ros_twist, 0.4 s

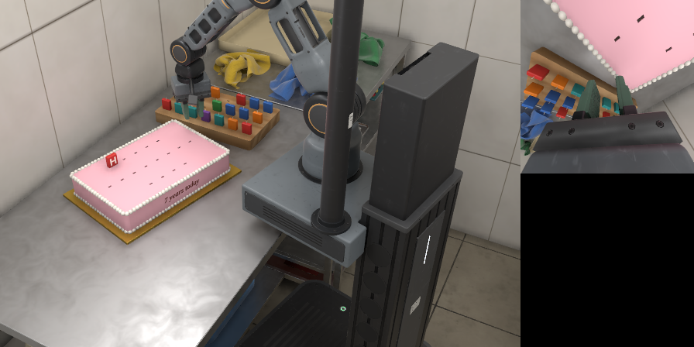R 483 52 130, 0 1 -100, 51 86 1, 28. Base. Camera -643 1088 1082, 52 -60 -61, -76 -65 0

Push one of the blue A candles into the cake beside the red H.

twist: {linear: {x: -0.049, y: -0.275, z: -0.051}, angular: {x: -0.01, y: -0.01, z: 1.17}}
gripper: {position: 0.028}
cmd_vel: {linear: {x: 0.000, y: 0.000}, angular: {z: 0.000}}
